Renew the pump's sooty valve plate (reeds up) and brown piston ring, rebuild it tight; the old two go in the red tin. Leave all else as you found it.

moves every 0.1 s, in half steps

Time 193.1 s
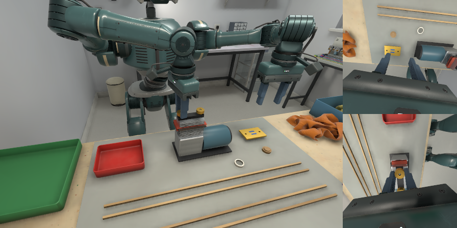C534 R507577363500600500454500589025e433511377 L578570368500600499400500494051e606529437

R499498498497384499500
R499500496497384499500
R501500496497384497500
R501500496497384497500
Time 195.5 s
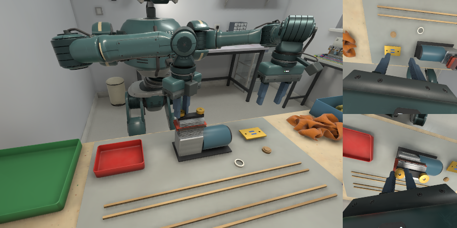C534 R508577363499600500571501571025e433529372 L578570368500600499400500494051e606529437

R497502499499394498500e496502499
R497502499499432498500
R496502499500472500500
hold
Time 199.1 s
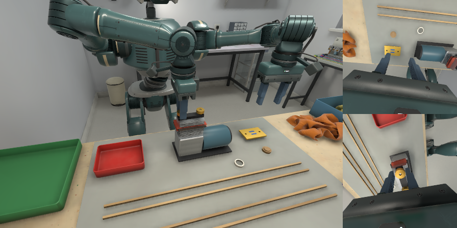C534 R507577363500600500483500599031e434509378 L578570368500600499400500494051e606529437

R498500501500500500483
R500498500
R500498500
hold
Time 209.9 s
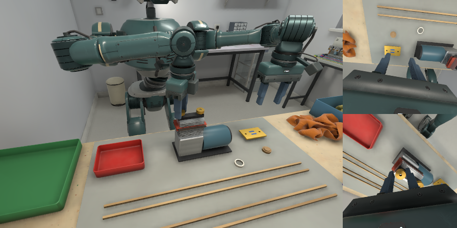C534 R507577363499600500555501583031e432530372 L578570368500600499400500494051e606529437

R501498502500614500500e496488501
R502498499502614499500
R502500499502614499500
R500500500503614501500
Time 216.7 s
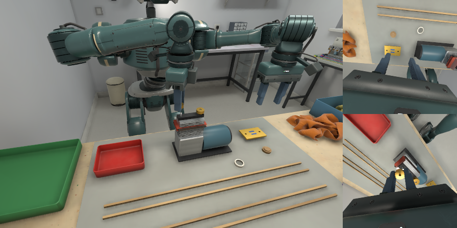C534 R505568361500600500533500595023e431526372 L577570368501600500400501495051e606529437

R452508450500530500500 L465500498500508500500
R442530440500534500500 L435500496500516500500
R441544438500536500500 L406498494500522500500e475486460
R442556440500536500500 L394498494500526500500e468484452
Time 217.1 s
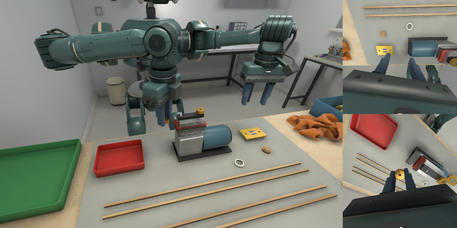C534 R493575348500600500555500583023e422529371 L562569368501600500400501508051e603527432

R448562445500536500500 L389498494500526500500e462484448
R452568450500536500500 L389500494501526502500
R455572453500536500500 L389500494501526502500
R458578456498536501500 L392500495500526500500
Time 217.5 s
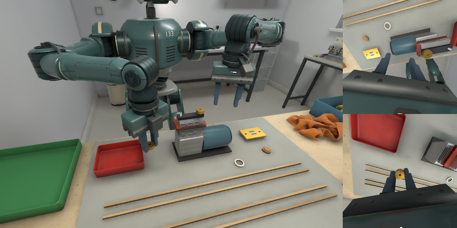C534 R483590337500600500575500566023e415536371 L539569367500600500404500527051e594525420

R465582462499536503500 L398500495500524500500
R472588470501538502500 L424500496498520501500e457488465
R479590478500536500500 L450500497499512503500
R487584488500528500500 L476498498501506502500
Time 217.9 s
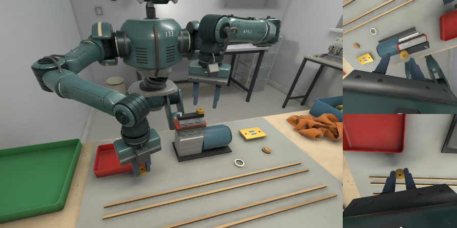C534 R478608332500600500590500544023e414545372 L524569366500600500408500539051e584523412

R493572494500518500500
R499554498500510500500 L502500499500500500500
R500536500
R501522502
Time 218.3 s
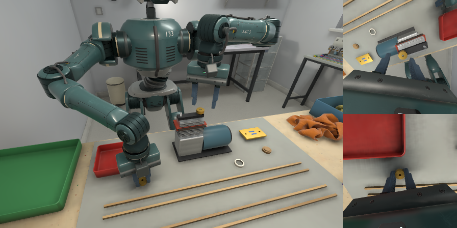C534 R477619331500600500592500539023e414551372 L524569366500600500408500539051e583523411

R500514500
hold
R500512500 L500502500
R500510500
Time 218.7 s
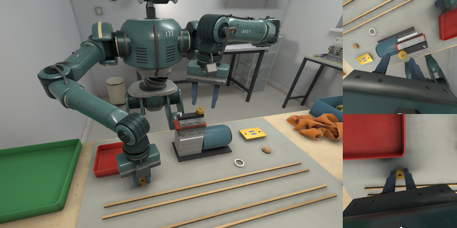C534 R477619331500600500592500539023e414551372 L524569366500600500408500539051e584523411

hold
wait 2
R500510500500500500512
hold
hold
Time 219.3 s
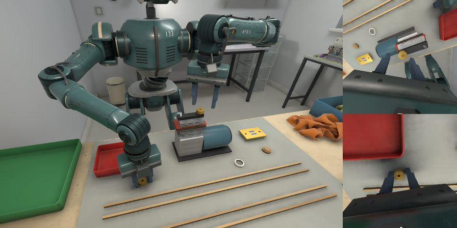C534 R478619331500600499592500539035e415552372 L524569366500600500408500539051e584523411

L499500498
R495500498 L495504498
R495490498 L488514496
R497468499 L486522497
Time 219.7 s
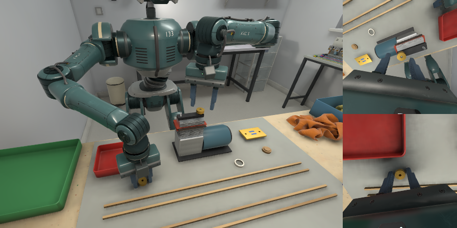C534 R477618331500600500592500538035e414551372 L522571366500600500408500539051e583524411

R501442502500504500500 L491524499
R496426506500512500539 L498524501
R485422512500524500500 L500522500
R474424516500532500500 L502514499500500500464
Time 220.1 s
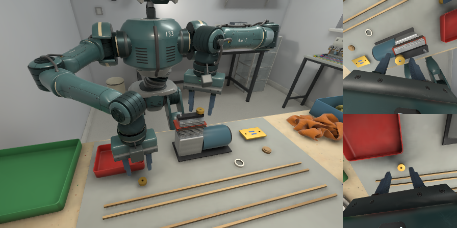C534 R475603333500600499596501527053e411545372 L522576366500600500408500539051e583526410

R467426521502534499500
R464428524502534499500
R462430525502534499500
R460432525500534500500
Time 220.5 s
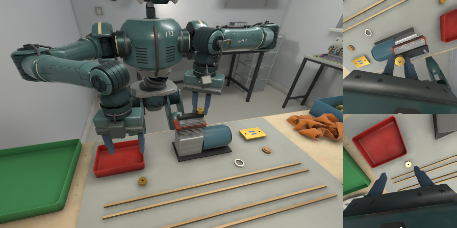C534 R467588337500600499600500502074e402538374 L521576366500600500408500539025e583527410

R458434526500534500500e456462518
R456434527503534501500e458464520
R456436527503534501500
R464448524502528499500
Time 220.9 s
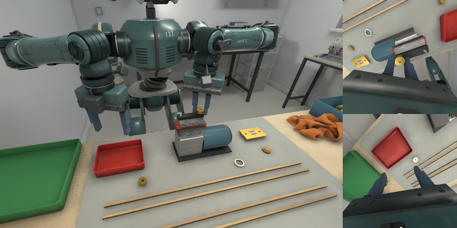C534 R458574343500600499597500477074e393531378 L521576366500600500408500539024e583527410

R473464519500520500500
R484480510501512502500
hold
R500498500
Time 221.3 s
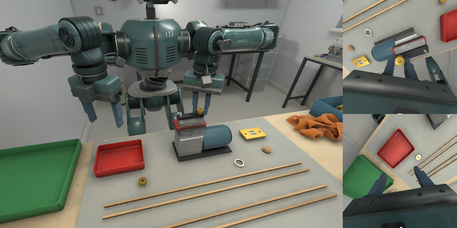C534 R455570345500600499595500469074e389529380 L521576366500600500408500539024e583527410

hold
hold
R500500500500538500500 L502500499500456500500
R500500500502578499500 L501500497500414500500e498490501
R500500500502596499500 L501500497497394499500
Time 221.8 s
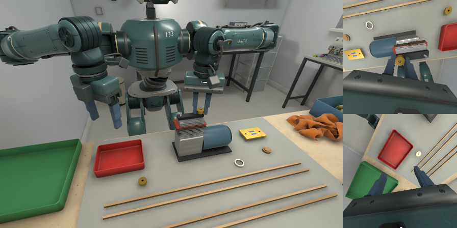C534 R455570345500600500584500445074e389529380 L522576366500600500401500510023e583526410

R501502497502598499500 L501500497497392499500
R501502497501598502500 L501500497499392498500e499486503
R500500500501590502500 L499500498499392498500
R500500500500558500500 L499500498497392499500
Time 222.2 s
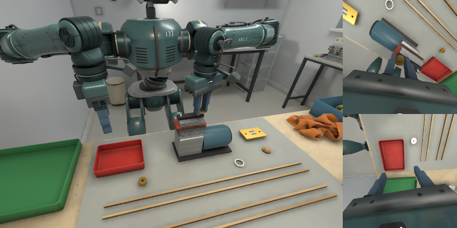C534 R455570345499600499530500404074e389528380 L522576366500600500422500437023e583524410

L499500498497392499500e497482503
L499500498499392498500
L499500498500392500500
L499500496498394501500e496486501
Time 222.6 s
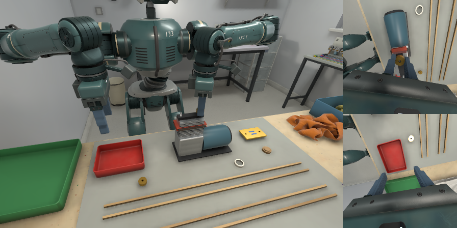C534 R455570345500600499520499402074e389528381 L522576366500600500479500402023e582521411

L499500496497394499500
L499500496497392499500
L499500496498392501500e495482504
L498500494498392501500
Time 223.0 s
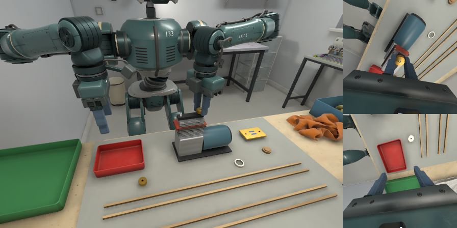C534 R455570345500600499520499402074e389528381 L522576366500600501562501421023e582518412

L498500494497392499500
L500500494497392499500e495480504
L500500494497392499500
L500498494497392499500
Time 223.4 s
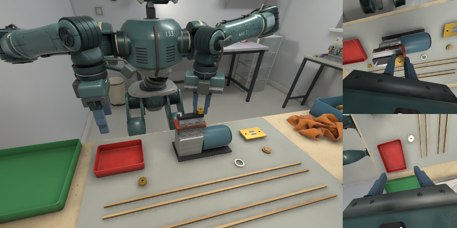C534 R455570345500600499520499402074e389528381 L522576367500600501599500487023e581515412

L500498494497392499500
L500498494497392497500e491476505
L502498493497392497500
L502498493497394497500
